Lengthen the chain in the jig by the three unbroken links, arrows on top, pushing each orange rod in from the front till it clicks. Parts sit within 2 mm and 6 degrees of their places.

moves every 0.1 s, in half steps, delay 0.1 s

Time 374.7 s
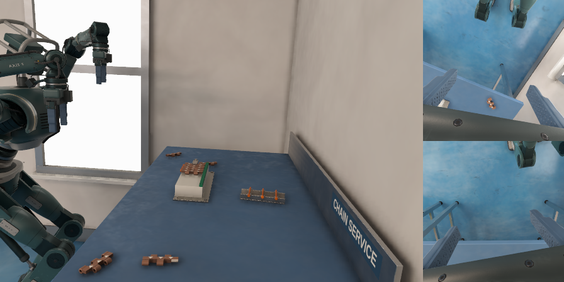C513 R377558520499600500484500599110e313518484 L381525614500600500485500599110e332488669

hold
B502499500
B507495501
B515490501
B522485502
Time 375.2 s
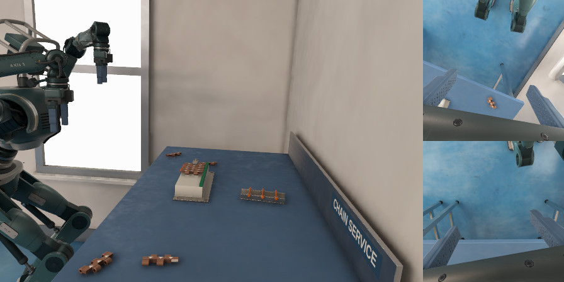C513 R379557519500600500484500599110e314518483 L383525614500600500484500599110e333488668

B529481502
B535477503
B541473503
B544470504
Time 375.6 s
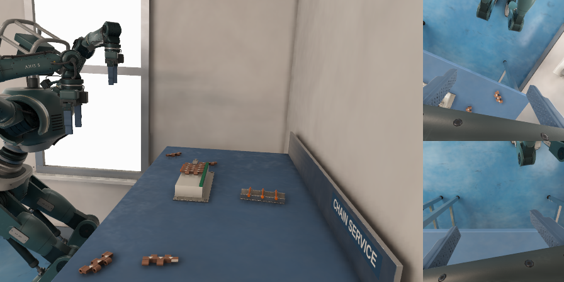C513 R395557513499600500483500599110e328518478 L398525608500600500484500599110e346488663

B548467504
B551465504
B553465504
B555464505
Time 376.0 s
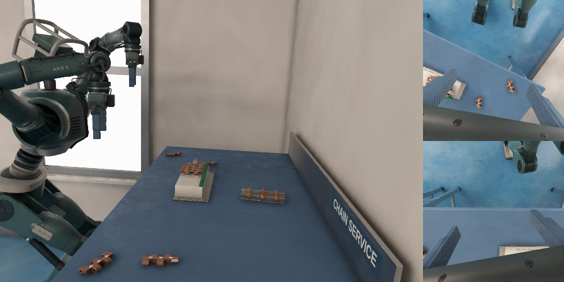C513 R419557503499600500482500598110e352518467 L422525598500600500482500598110e368488653

B554464505
B552465504
B551466504
B547468504
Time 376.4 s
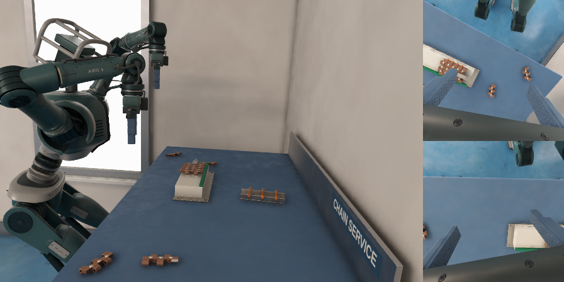C513 R450558491499600500480500598110e387518454 L451526586500600500481500598110e400488639

B543470504
B538474503
B533478502
B527482502
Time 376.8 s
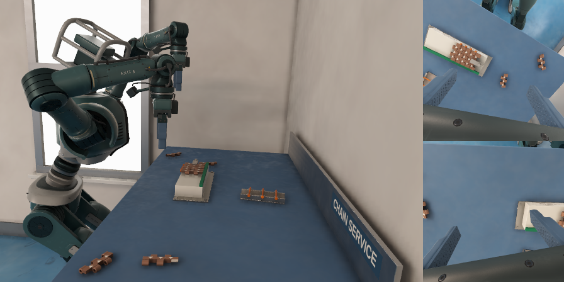C513 R471558484499600500480500598110e408518446 L470526579500600500480500598110e419488631

B520487502
B513492501
hold
hold
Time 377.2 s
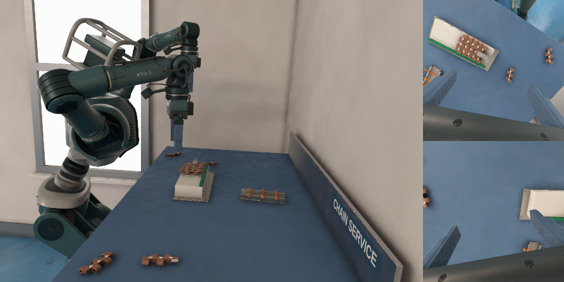C513 R478558482499600500479500598110e415518443 L477526577500600500480500598110e425488629

hold
hold
hold
hold
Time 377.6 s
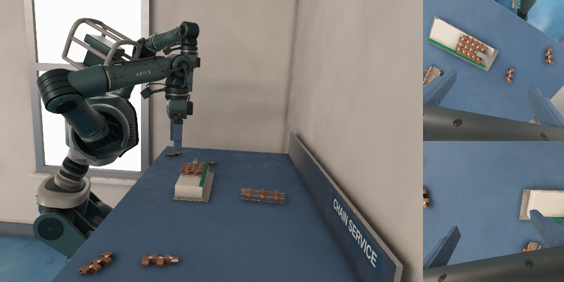C513 R477558482499600500479500598110e415518443 L477526577500600500480500598110e425488629

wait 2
R504500499499500498500
R512502497501500496500
R519504495500500492500
R526506491499500488500
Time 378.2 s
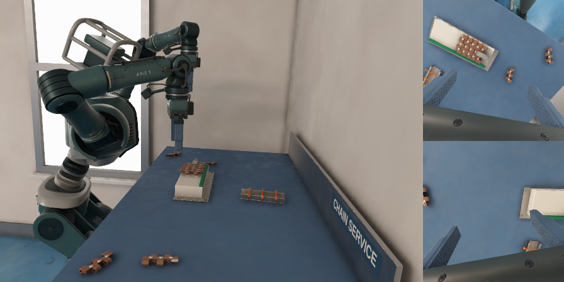C513 R479558481502600500479501598110e415519443 L477525577500600500480500598110e425488629

R537506490499498482500
R546506487498498478500
R553506483498498476500e502514493
R561504479498498469500e502516493
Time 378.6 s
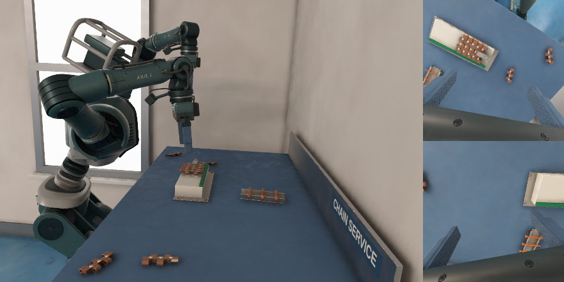C513 R486559479514599499479504598110e416522441 L477525577500600500480500598110e425488629

R568500477497496466500
R575496477494494464500
R580492476491494461500
R582486475490492457500
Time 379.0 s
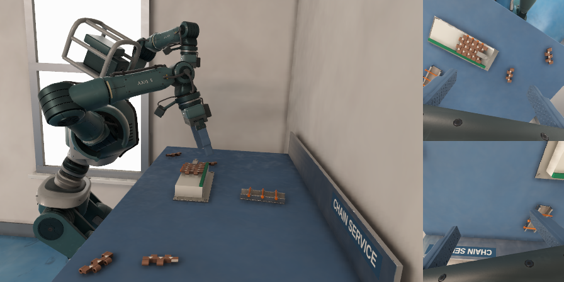C513 R501559474537593497477512597110e417526439 L477525577500600500480500598110e425488629

R587478476487488454500
R587472478485486452500
R586466483484484450500
R582458490479482448500
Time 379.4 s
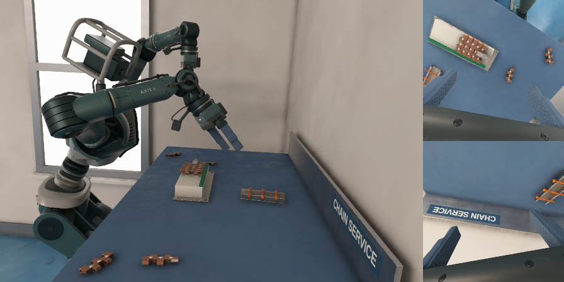C513 R522554469570572494476531592110e421535436 L477525577500600500480500598110e425488629

R578450497475480447500
R572444507473476445500
R565440517470474444500e523546494
R555440533466472443500
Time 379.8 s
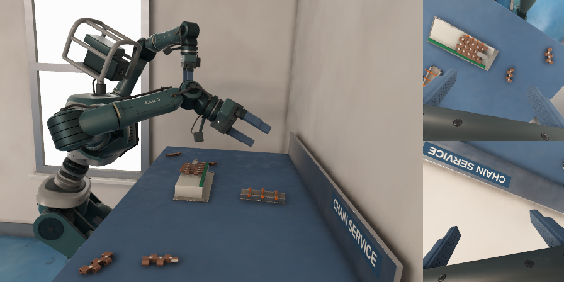C513 R539543469593538498478557579110e425543435 L477525577500600500480500598110e425488629

R543440544464470444500
R532442556462468444500
R526448563460464445500
R522456566460464447500
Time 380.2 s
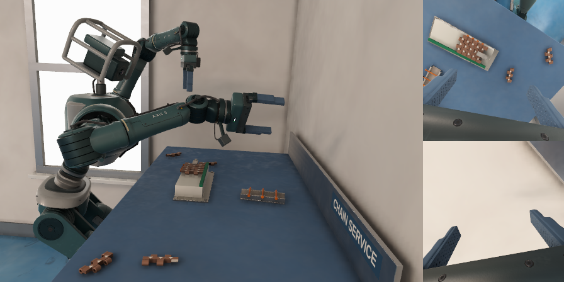C513 R548531480598498518492583556110e431552435 L477525577500600500480500598110e425488629

R519466568461464448500e546546510 Le500500500
R512478575463464454500
R506486596456458454500
R499506604453460459500
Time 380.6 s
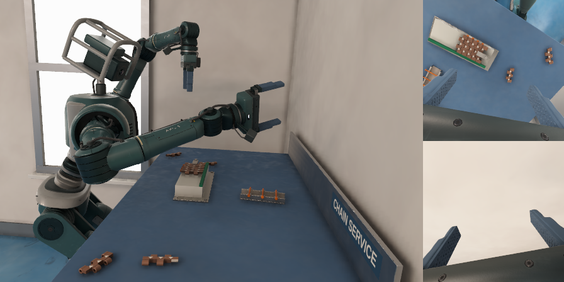C513 R551525496583473549513595529110e442560438 L477525577500600500480500598110e425488629

R490520606450460462500
R482536609445458465500
R477548606442458468500e553486527
R473562599438458471500e549476528
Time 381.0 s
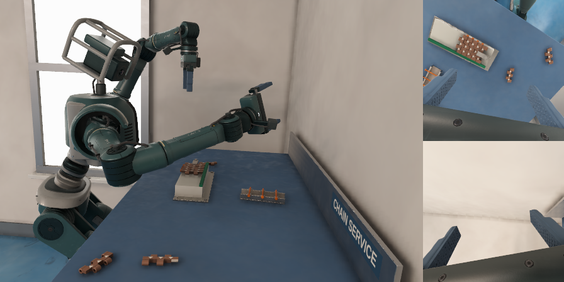C513 R549529517559477577533594503110e451561443 L477525577500600500480500598110e425488629

R471570583437458474500e546470531 Le501500502
R472578564433460477500e542466532
R474580540432462479500e536458532
R476580519431466484500e531452531
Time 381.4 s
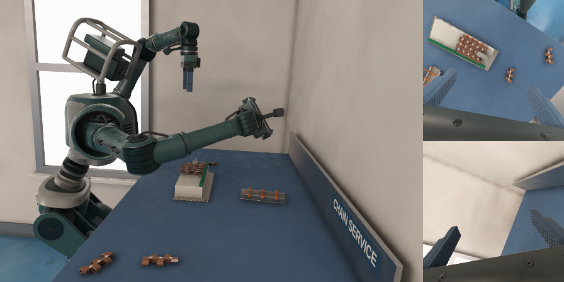C513 R542547536525516595557577472110e463552451 L477525577500600500480500598110e425488629

R482574495430470486500e527452530
R489566474433474489500e520452528
R492556455434478493500e516446529
R496542439434482495500e512446528
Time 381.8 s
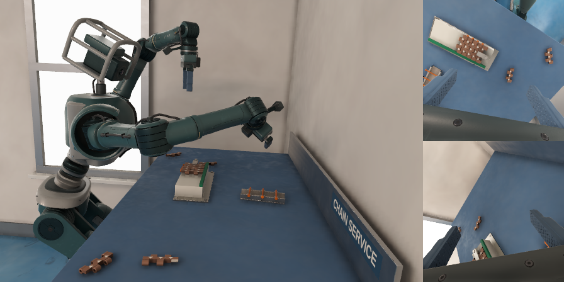C513 R538563533509561579572551453110e468541457 L477525577500600500480500598110e425488629

R497526428437488499500e507450525
R498512424442492499500e504454524
R497500422447494502500e500456523
R495490422453498503500e497458519
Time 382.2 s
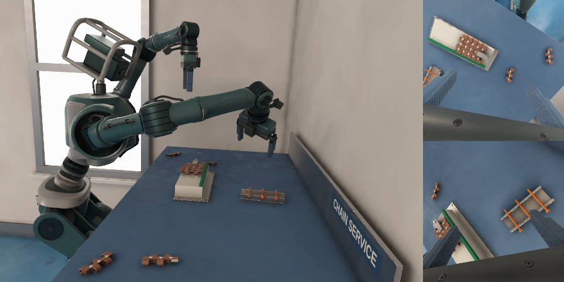C513 R538567519504587549578528444110e469533461 L477526577500600500480500598110e425488629

R494482425457500503500e494462516
R494478431461502502500e494466514
R492478442468504503500e493472512
R491478451474504503500e492478510
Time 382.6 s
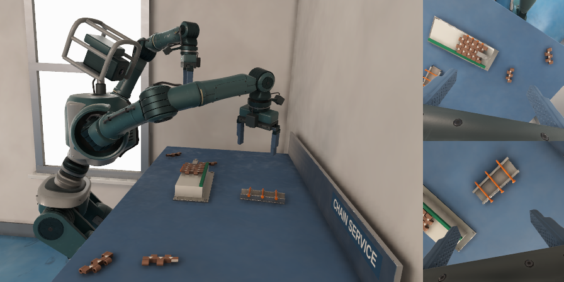C513 R537563501502599515578508437110e467523465 L477525577500600500480500598110e425488629

R491480461480504503500e496482509
R495484472486504502500e495486505
R498490484492502500500
R498496492
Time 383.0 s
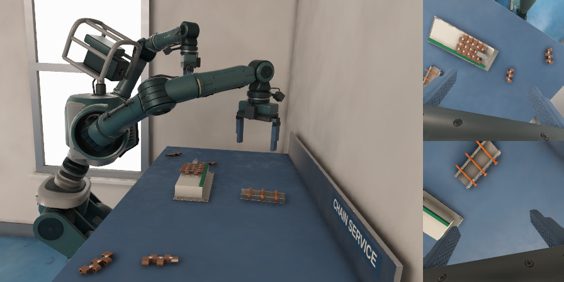C513 R535559493500600501575501434110e466520466 L477525577500600500480500598110e425488629

R499500498498500501500
hold
R501500502
hold
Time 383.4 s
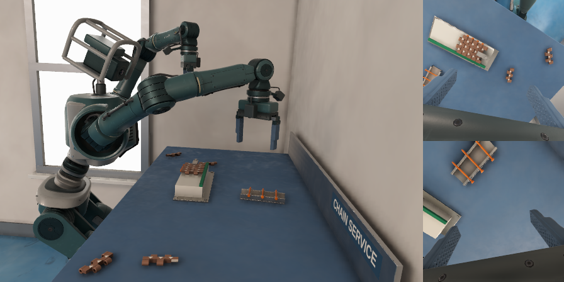C513 R535558492500600500575500434110e466520467 L477525577500600500480500598110e425488629

hold
R494506524500494500460 L497512519500484500460
R485514552500488500460 L493526543500466500460
R477520577500482500460 L491540567500450500460e481502565
R473524592500478500464 L489550582500436500465e488514586
